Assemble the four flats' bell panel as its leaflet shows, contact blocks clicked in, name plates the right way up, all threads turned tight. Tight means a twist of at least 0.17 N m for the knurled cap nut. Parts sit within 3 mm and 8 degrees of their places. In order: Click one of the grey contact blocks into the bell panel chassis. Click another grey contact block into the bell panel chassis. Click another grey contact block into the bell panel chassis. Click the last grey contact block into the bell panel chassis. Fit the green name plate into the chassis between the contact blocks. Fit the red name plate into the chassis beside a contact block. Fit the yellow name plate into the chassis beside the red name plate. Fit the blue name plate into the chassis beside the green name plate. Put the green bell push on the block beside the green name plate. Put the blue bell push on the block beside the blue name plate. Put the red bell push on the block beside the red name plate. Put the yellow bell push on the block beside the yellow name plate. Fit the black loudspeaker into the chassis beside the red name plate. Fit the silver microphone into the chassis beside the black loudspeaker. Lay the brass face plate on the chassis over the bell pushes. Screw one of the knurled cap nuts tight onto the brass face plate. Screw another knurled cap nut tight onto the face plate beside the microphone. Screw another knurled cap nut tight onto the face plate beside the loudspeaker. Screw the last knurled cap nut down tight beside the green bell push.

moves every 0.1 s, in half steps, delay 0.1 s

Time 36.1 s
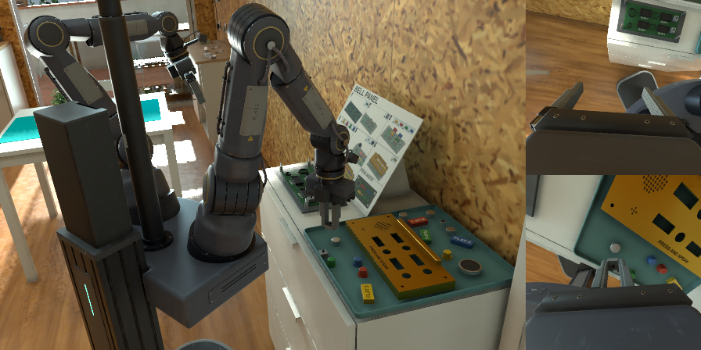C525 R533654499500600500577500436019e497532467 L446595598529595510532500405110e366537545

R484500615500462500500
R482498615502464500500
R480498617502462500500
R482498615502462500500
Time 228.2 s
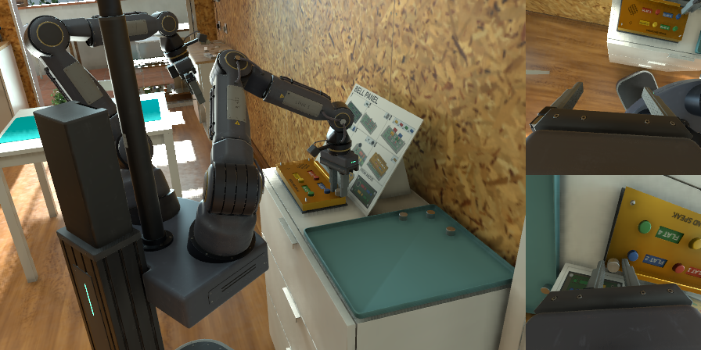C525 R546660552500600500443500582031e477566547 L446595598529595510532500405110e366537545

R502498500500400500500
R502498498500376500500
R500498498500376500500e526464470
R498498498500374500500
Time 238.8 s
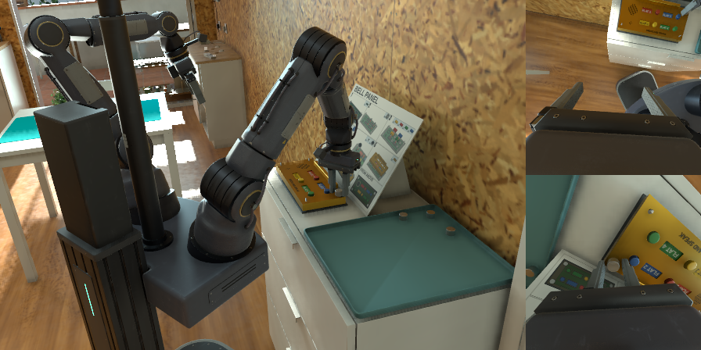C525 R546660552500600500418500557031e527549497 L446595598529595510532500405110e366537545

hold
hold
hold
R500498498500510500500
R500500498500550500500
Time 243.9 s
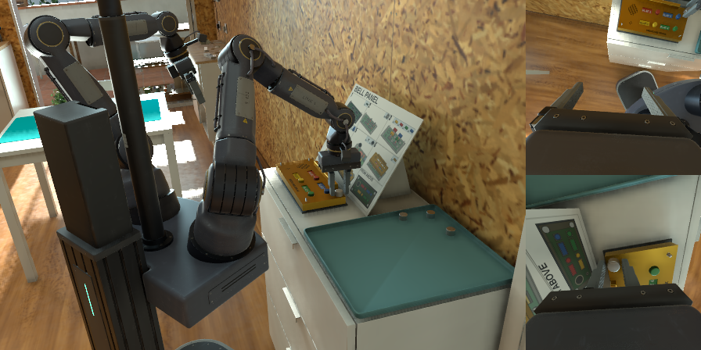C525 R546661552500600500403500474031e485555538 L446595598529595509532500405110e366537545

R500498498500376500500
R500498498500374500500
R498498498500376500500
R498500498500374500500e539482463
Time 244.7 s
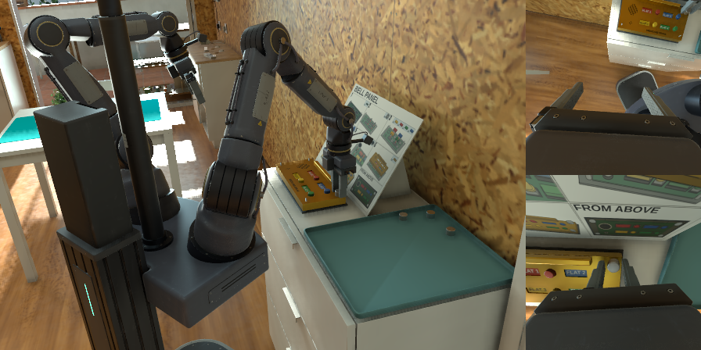C525 R546661552500600500546500411031e501546521 L446595598529595509532500405110e366537545

R500498498500374500500e534496468
R498498498500374500500
R498500498498378500500
R500500498500378500500
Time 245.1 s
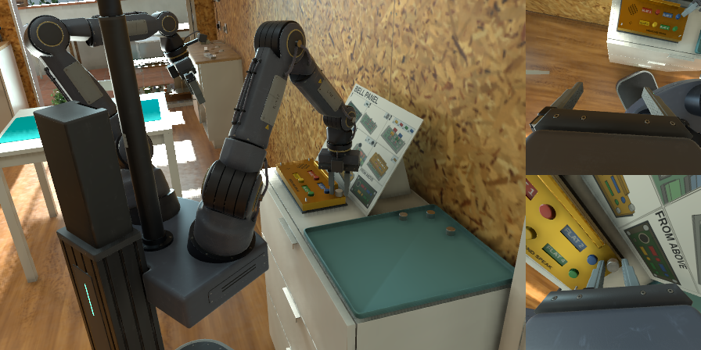C525 R546661552500600500598500480031e509544514 L446595598529595509532500405110e366537545

R500498500500374500500
R500498498500372500500
R498498498500374500500
R498500498500376500500e526506478
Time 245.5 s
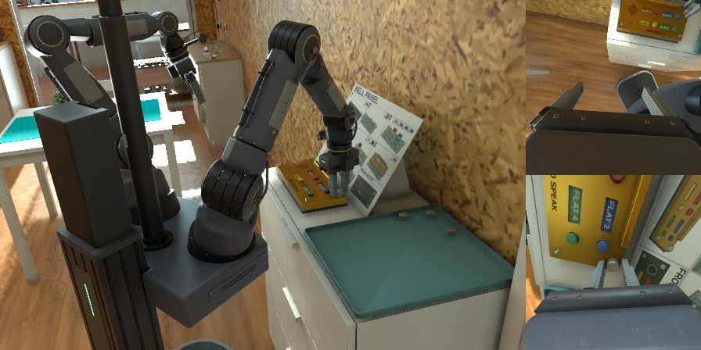C525 R546661552500600500577500564031e516545507 L446595598529595510532500405110e366537545

R498500500500376500500
R498498500500374500500
R500498498500374500500
R500498498500374500500
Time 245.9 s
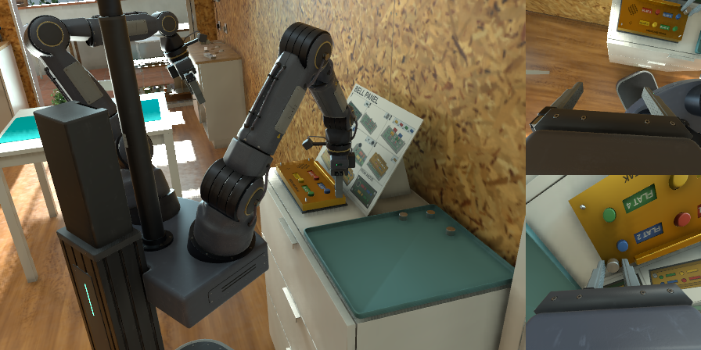C525 R546661552500600500500500600031e522547502 L446595598529595510532500405110e366537545

R498500498500374502500
R500500498500384500469
R500500498500424500500
R498500500500470500500
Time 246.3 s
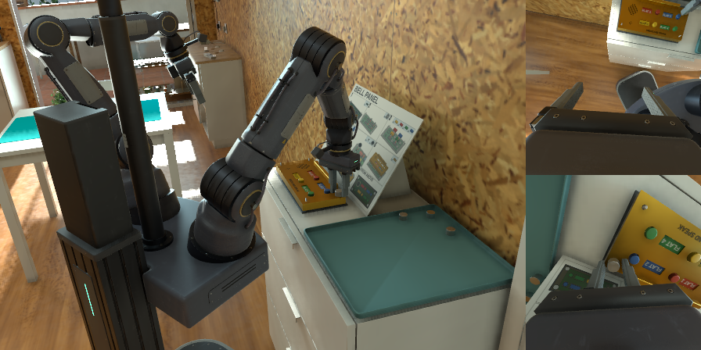C525 R546661552500600500423500564031e528549497 L446595598529595510532500405110e366537545

hold
hold
hold
R500498498500508500500e494496506
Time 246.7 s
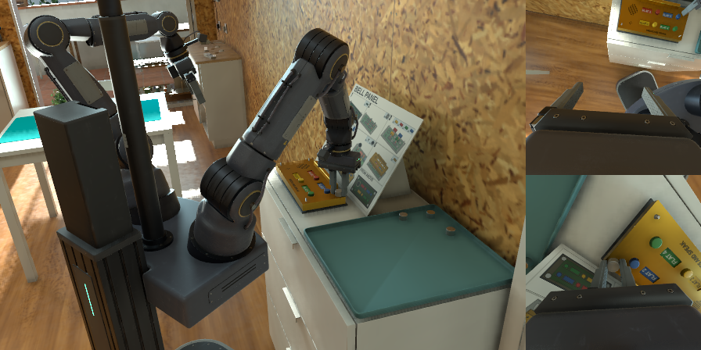C525 R546661552500600500415500553022e529550496 L446595598529595510532500405110e366537545

R500498498500546500500e485492513
R500500498500590500500
R498500498500614500500
R498500498500618500500
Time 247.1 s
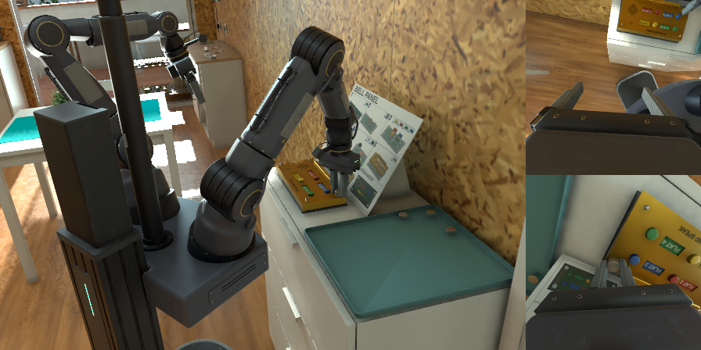C525 R546661552500600500436500577022e526548499 L446595598529595510532500405110e366537545

R498500498500618498500
R498500500500618498500
R498500500500618500500
R498500500500618500500e468492530
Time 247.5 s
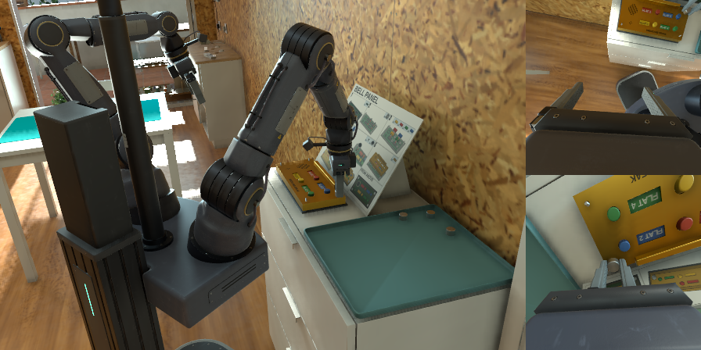C525 R546661552500600500515500599022e521546503 L446595598529595510532500405110e366537545

R498500500500616500500
R498500500500620500500
R500500500500620500500
R500500500500618500500
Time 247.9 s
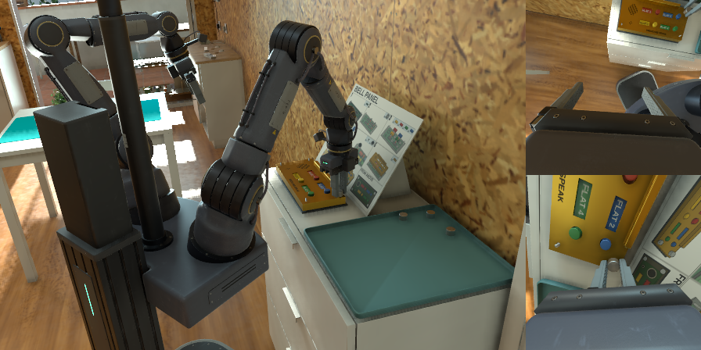C525 R546661552500600500584500555022e515545508 L446595598529595510532500405110e366537545

R500500500500620498500e463500535
R500500500500620498500
R500500500500620498500
R500500500500618500500
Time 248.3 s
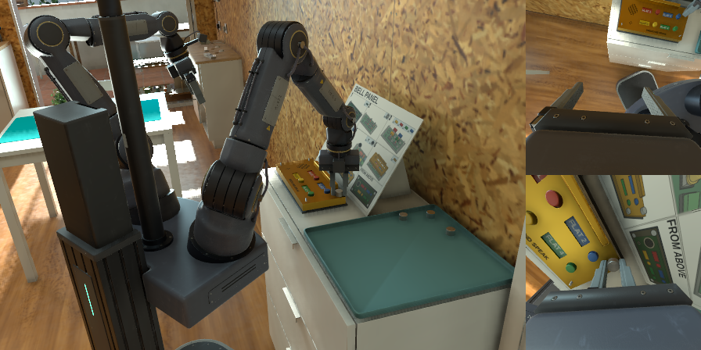C525 R546661552500600500597500474022e508545514 L446595598529595510532500405110e366537545

R500500500500618498500
R502500500500620498500e459510541
R502500500500618498500
R502500500500618498500
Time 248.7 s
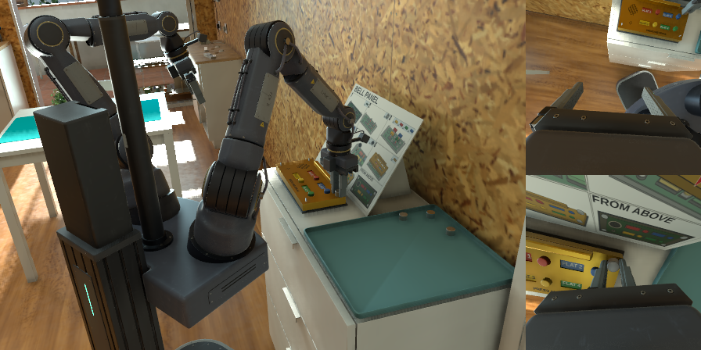C525 R546661552500600500545500410022e501546521 L446595598529595510532500405110e366537545

R502500500500618498500
R502500500500618498500e459522543
R502500500500616498500
R502500498500620498500
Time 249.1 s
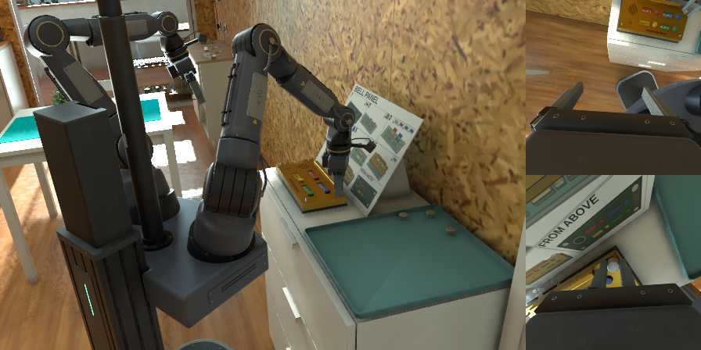C525 R546661552500600500454500411022e491550531 L446595598529595510532500405110e366537545

R502500498500618498500
R502500498500620498500e461536541
R500500498500620498500
R500500498500612500500
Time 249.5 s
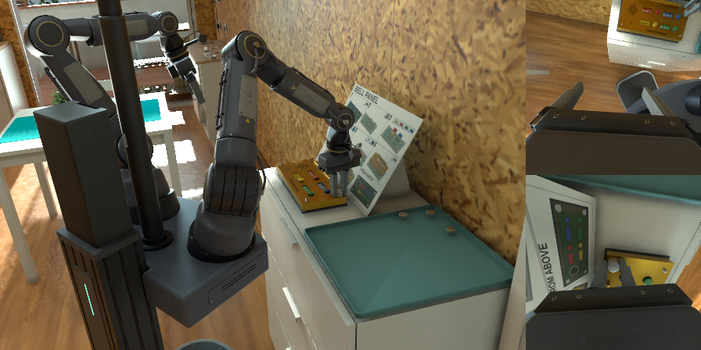C525 R546661552500600500406500465022e486555537 L446595598529595510532500405110e366537545

R500500498500572500500
R500500498500530500500
hold
hold
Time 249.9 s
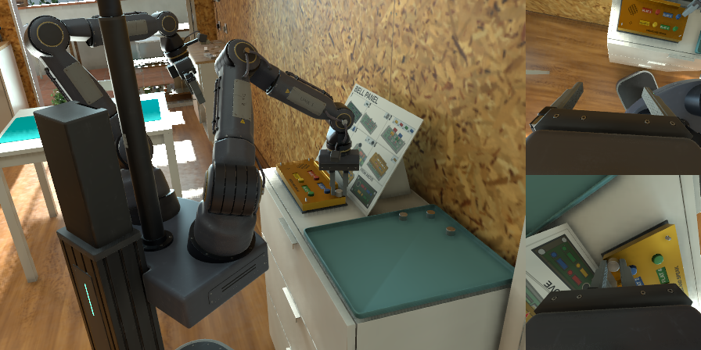C525 R546661552500600499401500517022e482559542 L446595598529595510532500405110e366537545

R500500498500546500500
R500500498500588500500e478532526
R500500498500610498500
R500500498500604498500
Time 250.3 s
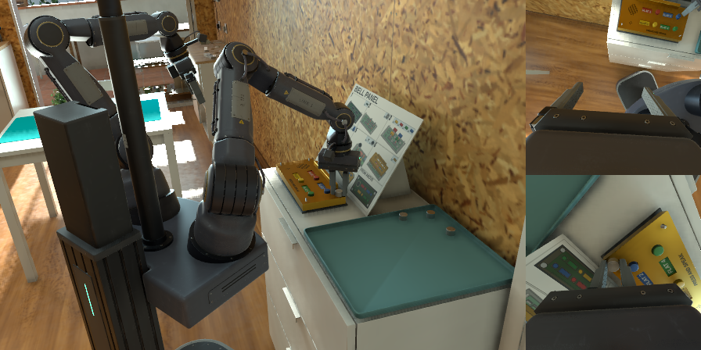C525 R546661552500600499411500545023e480562544 L446595598529595510532500405110e366537545

R498500498500570498500
hold
R498502498502506500500
hold
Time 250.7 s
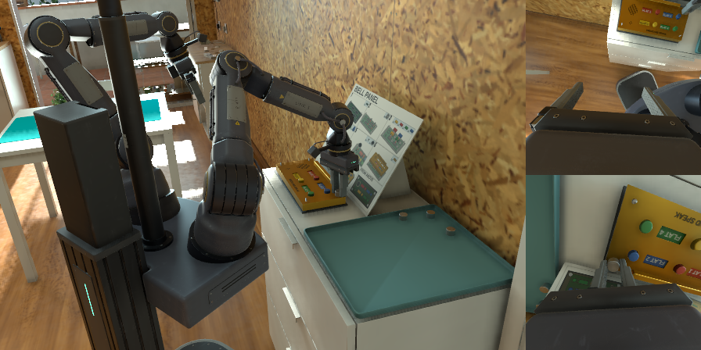C525 R546661552501600499442501582022e476567547 L446595598529595510532500405110e366537545

hold
R498500498500500502510
R498500498500500502509
hold
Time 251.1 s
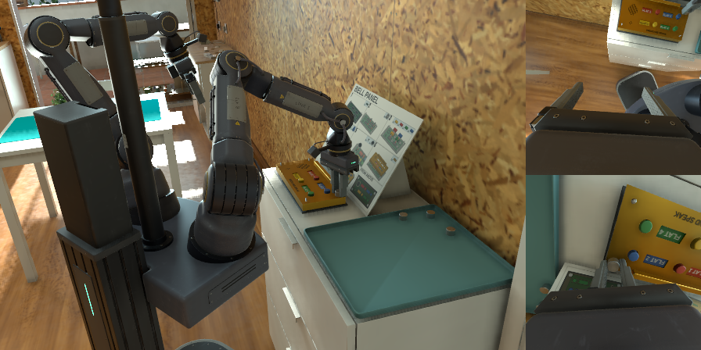C525 R546661552500600500443500582022e477567547 L446595598529595510532500405110e366537545

hold
hold
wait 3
R500482498500496500500
R503466492500488500505
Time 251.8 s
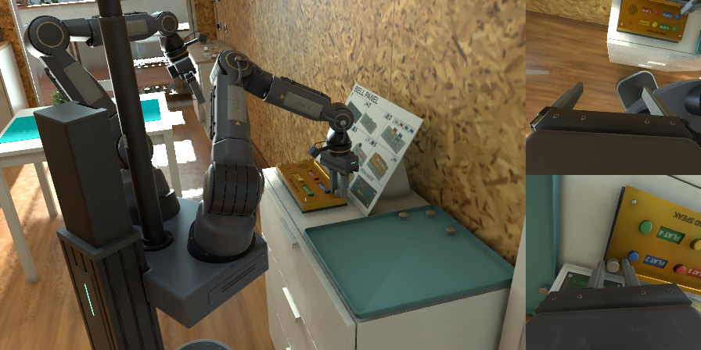C525 R546661552500600500443500582031e477567547 L446595598529595510532500405110e366537545

R508456469500462498500e504466476
R516460439500436500500e519452463
R522470419500422500500
R524484412500418500500
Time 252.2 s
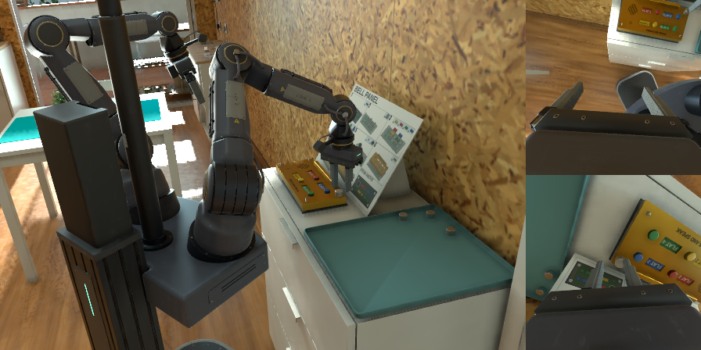C525 R548653546500600500424500565036e478560542 L446595598529595509532500405110e366537545

R524492412500418500500
R526496412500420500500
R532498412498418500500
R538500419498418500500
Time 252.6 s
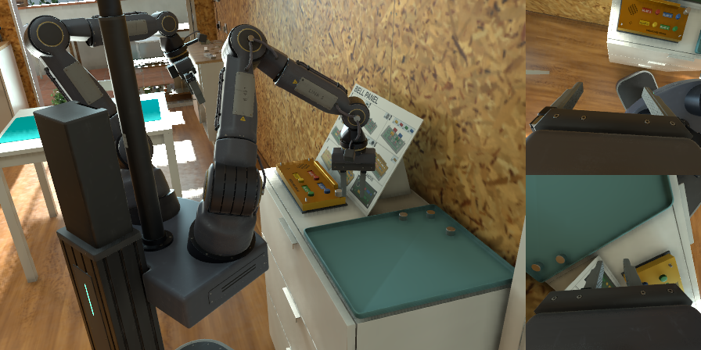C525 R553651528500600500401500513036e489548529 L446595598529595509532500405110e366537545

R550500423500418500500
R561498432500420500500
R572498443500418500500
R579498456500416500500e571510459
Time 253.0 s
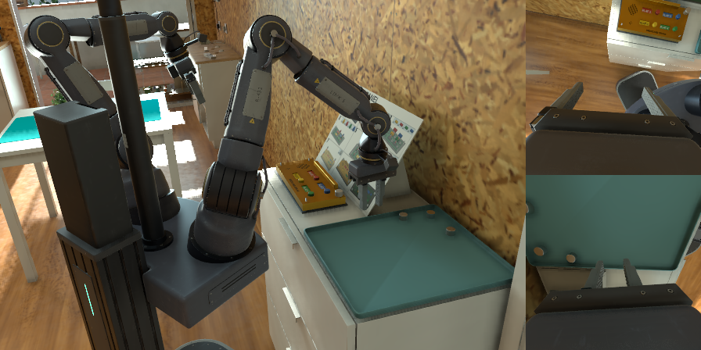C525 R563651513500600500410500457036e503543516 L446595598529595509532500405110e366537545

R585498468500418500500
R586498478498420500500
R587498484500420498500
R589500488500418498500
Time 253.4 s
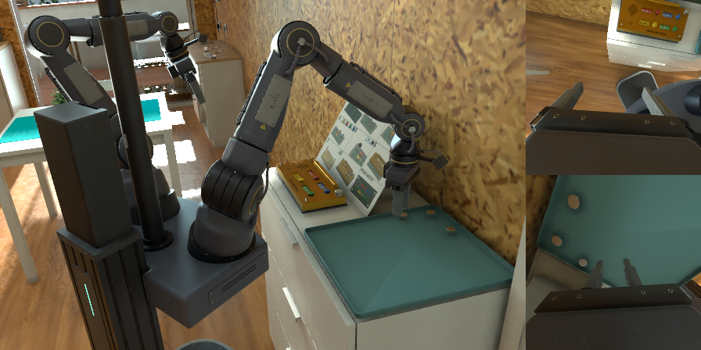C525 R580651506500600500448500414036e517546508 L446595598529595510532500405110e366537545

R589502492500418500500
R591506494500418500500
R583514494500424500500
R569520495500432498500
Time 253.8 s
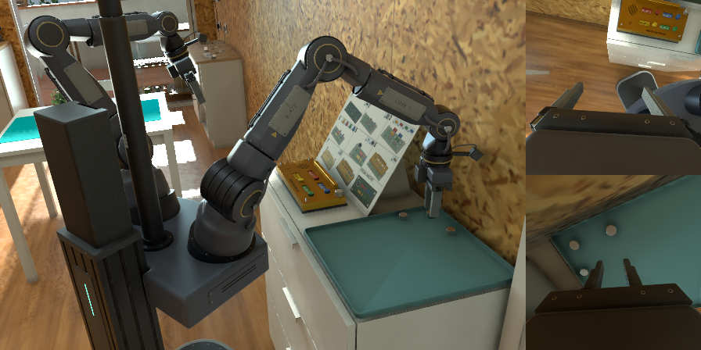C525 R599652504499600499504499400036e531554503 L446595598529595510532500405110e366537545

R542524497500452498500
R520520499502472498500
R504512500502488498500
hold
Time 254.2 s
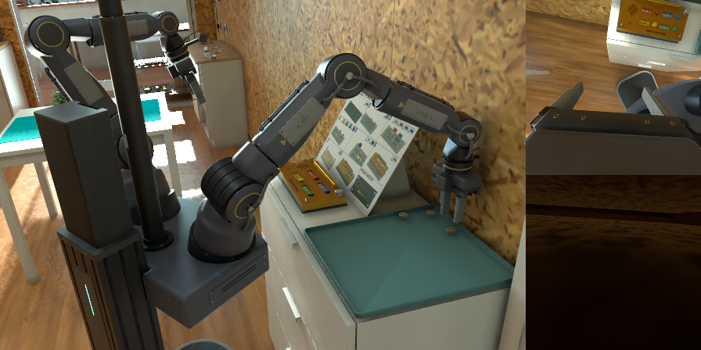C525 R609657504500600500539500408036e540562501 L446595598529595510532500405110e366537545

R498498500500500500500
hold
hold
hold
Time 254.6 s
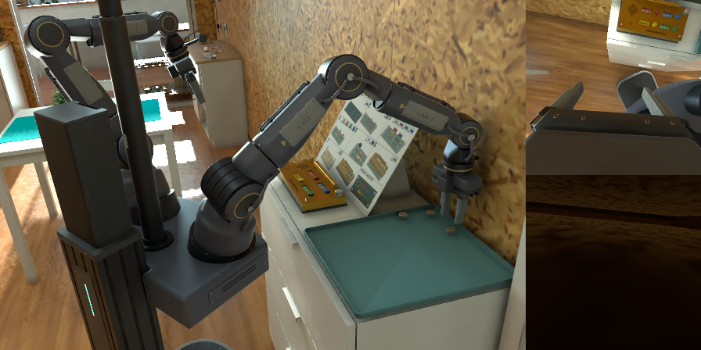C525 R610657504500600500541500409036e540562501 L446595598529595510532500405110e366537545

hold
R496498500
R496498502
hold
R498498500
hold
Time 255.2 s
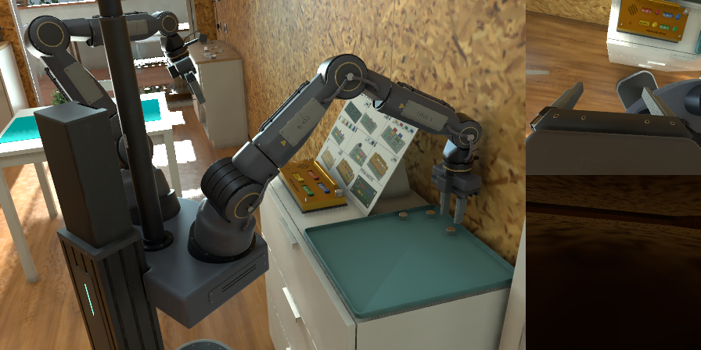C525 R609657504500600500541500409036e540562501 L446595598529595510532500405110e366537545

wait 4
R498510498
R496524498
R494538498e509518513
R496542498
R498536498
